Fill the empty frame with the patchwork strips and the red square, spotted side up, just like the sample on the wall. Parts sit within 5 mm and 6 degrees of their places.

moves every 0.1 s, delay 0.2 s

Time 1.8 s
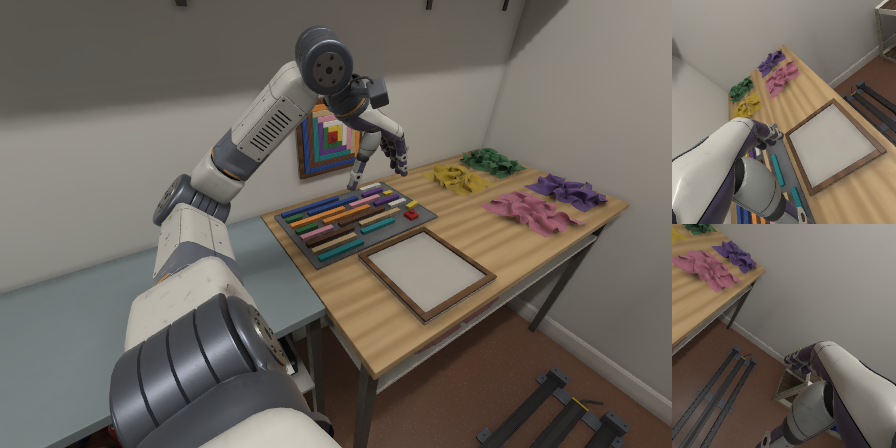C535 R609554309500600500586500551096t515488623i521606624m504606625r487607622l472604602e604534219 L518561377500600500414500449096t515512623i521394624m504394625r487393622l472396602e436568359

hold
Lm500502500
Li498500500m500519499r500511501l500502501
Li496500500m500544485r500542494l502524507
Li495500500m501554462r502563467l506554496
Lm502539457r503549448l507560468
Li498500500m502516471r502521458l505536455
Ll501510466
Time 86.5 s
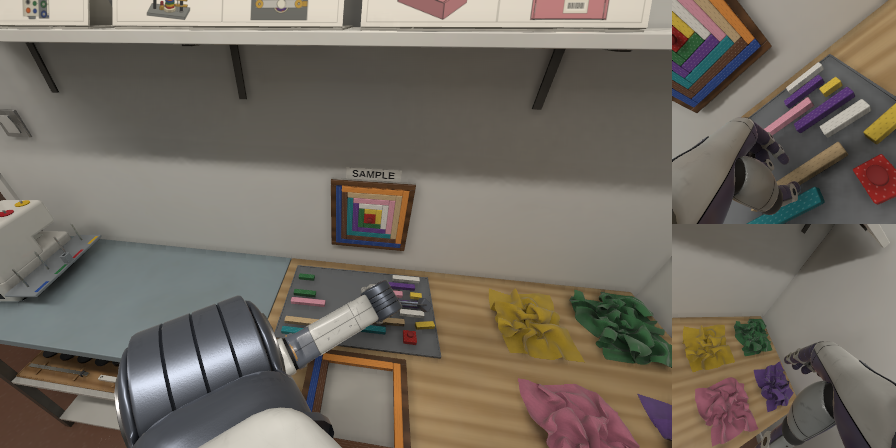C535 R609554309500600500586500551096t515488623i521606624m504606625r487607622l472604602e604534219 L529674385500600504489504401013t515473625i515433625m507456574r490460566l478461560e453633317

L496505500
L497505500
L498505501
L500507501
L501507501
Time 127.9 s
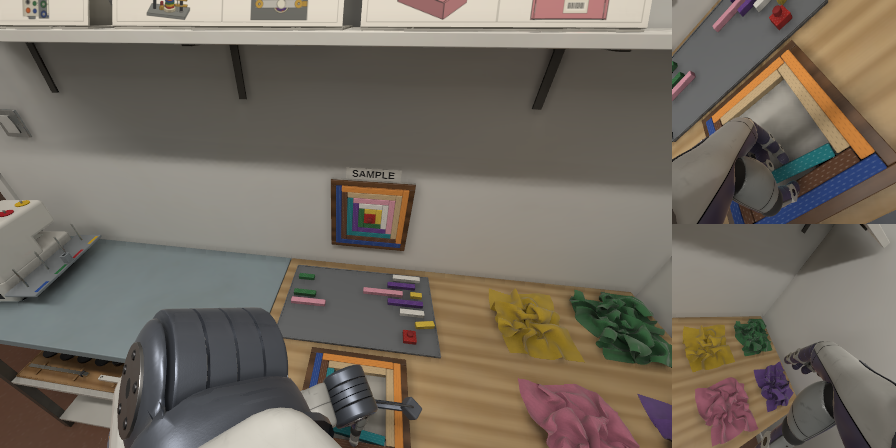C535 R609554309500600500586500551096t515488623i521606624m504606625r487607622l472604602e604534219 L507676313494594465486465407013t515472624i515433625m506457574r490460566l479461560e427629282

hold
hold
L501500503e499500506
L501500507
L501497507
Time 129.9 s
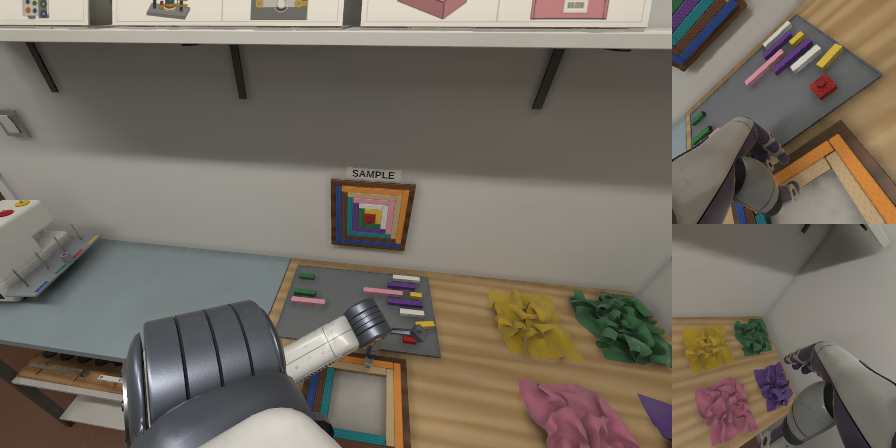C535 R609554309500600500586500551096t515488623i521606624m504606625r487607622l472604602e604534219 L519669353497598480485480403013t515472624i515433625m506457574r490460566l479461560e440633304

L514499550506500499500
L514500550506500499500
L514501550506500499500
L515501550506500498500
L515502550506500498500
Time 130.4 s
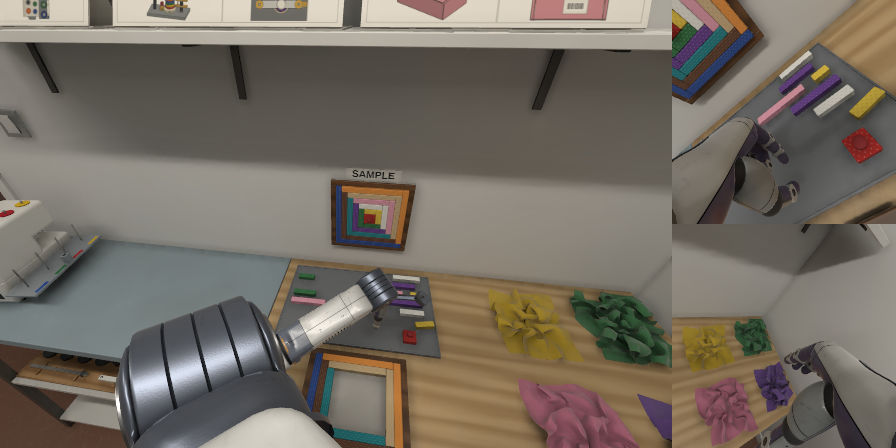C535 R609554309500600500586500551096t515488623i521606624m504606625r487607622l472604602e604534219 L526669379498599489485489402013t515472624i515433625m506457574r490460566l479461560e451632318

L514503549506500499500
L513505544506500499500
L512507538506500499500
L508511528506500499500
L505513519505500499500
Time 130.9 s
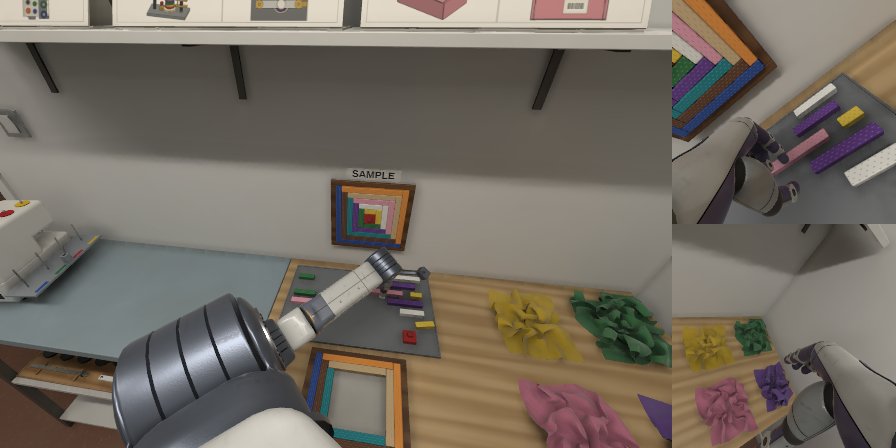C535 R609554309500600500586500551096t515488623i521606624m504606625r487607622l472604602e604534219 L534671404501600499485499401013t515472624i515433625m506457574r490460566l479461560e463628329

L503510508
L502504502
hold
hold
hold
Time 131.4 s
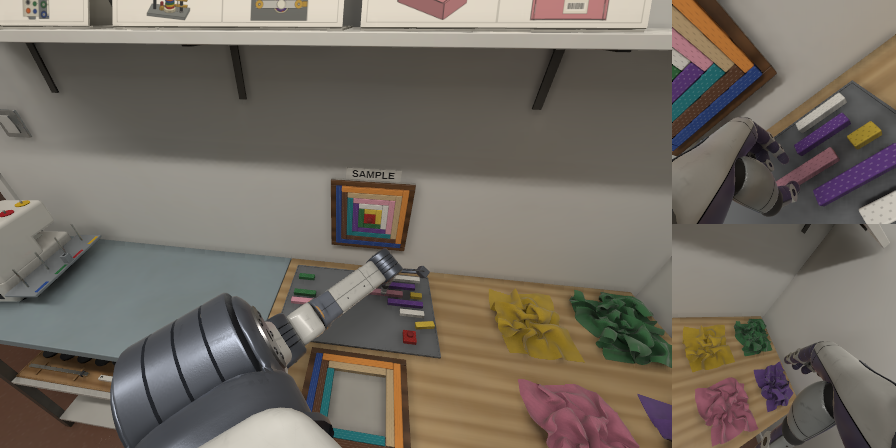C535 R609554309500600500586500551096t515488623i521606624m504606625r487607622l472604602e604534219 L536675412501600504485504401013t515472624i515433625m506457574r490460566l479461560e468627331

L500503500
L500505500
L500506500501500501500
L500506500
L500506500
L500506500
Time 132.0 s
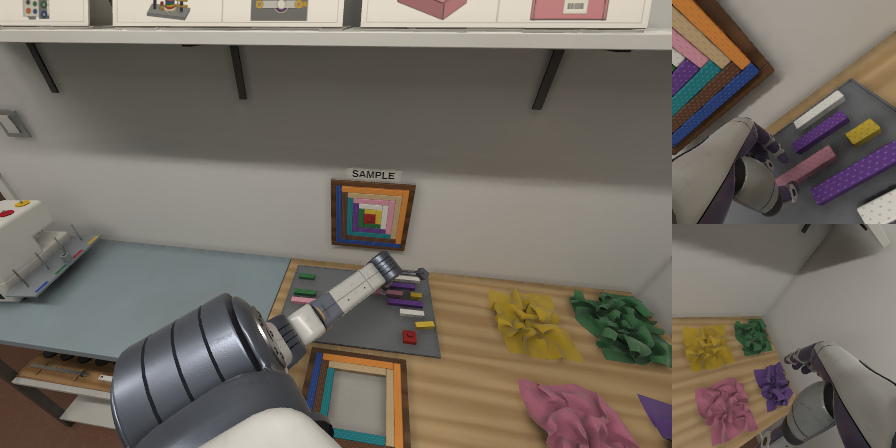C535 R609554309500600500586500551096t515488623i521606624m504606625r487607622l472604602e604534219 L536676412501600504485504401013t515472624i515433625m506457574r490460566l479461560e468627331

L500506500
L500504500
L500502500
hold
hold
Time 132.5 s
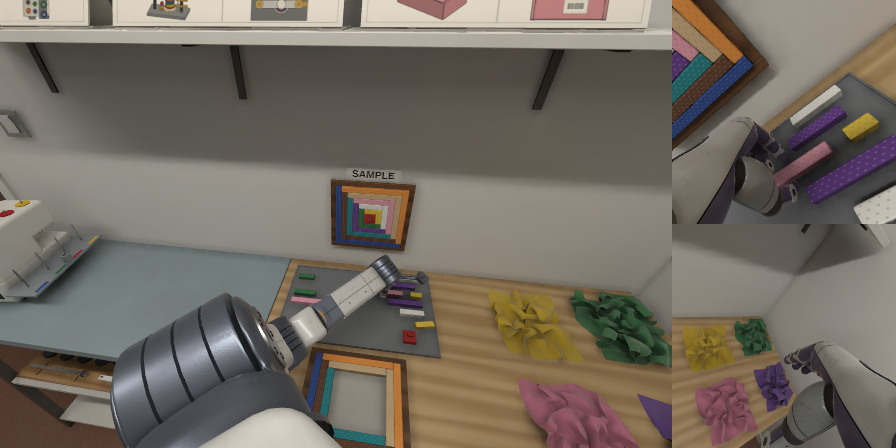C535 R609554309500600500586500551096t515488623i521606624m504606625r487607622l472604602e604534219 L536679411501600505485505401013t515472624i515433625m506457574r490460566l479461560e469628330

hold
Lt500497500i500504500
hold
Li500504500
Lt500497500i500504500
hold
Lt500497501
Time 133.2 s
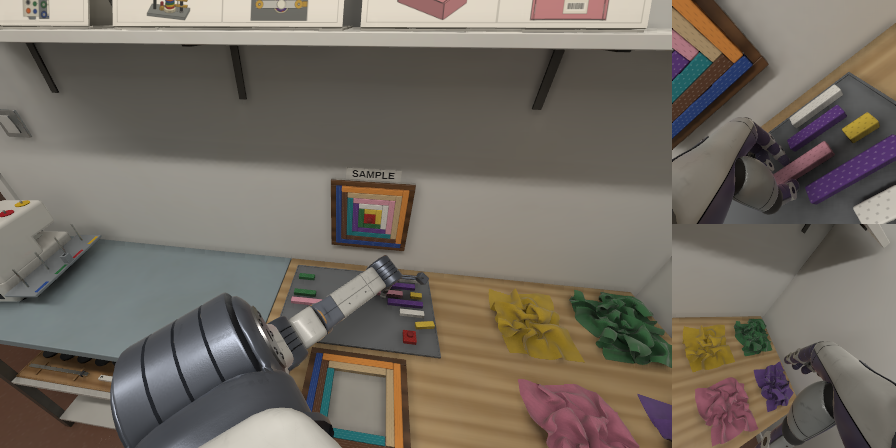C535 R609554309500600500586500551096t515488623i521606624m504606625r487607622l472604602e604534219 L536679411501600505485505401008t515470624i515437625m506457574r490460566l479461560e469628330

Lt501498500i501504499l500500499
Lt501493498i502509497m500500497r500500497l501500498
Lt501490496i502512496l501500497
Lt501491497i501510497m500500497r500500497
L500495500t501490497i501510497m500500497r500500497l501500497
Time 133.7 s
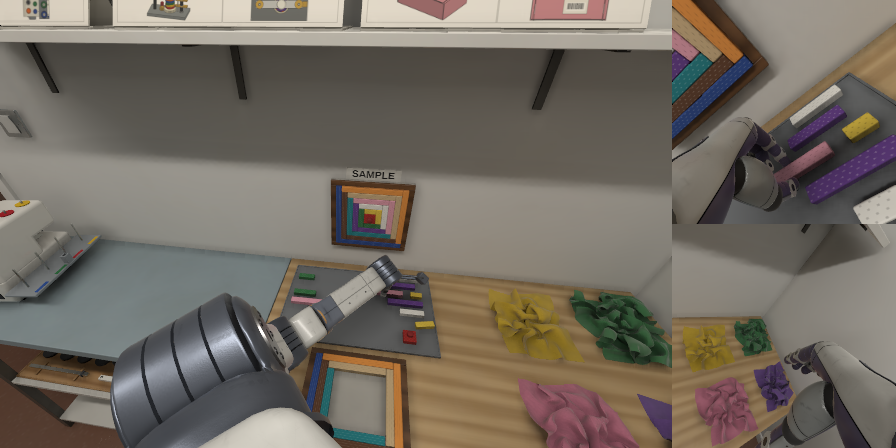C535 R609554309500600500586500551096t515488623i521606624m504606625r487607622l472604602e604534219 L536679412501600505485505401005t515468624i516440625m506457572r490460564l479461558e469628330

L500487500t501488497i502511497m500500497
L499482497500502500500m500500497r500500497l500500498
L498481491500507500500m500500497r500500497l500500498
L496484482500513501500t501489497i501511496m500500497l500500498e473497501
L495489475500517501500t501490497i501510496m500500497r499499497l500499498e466496499
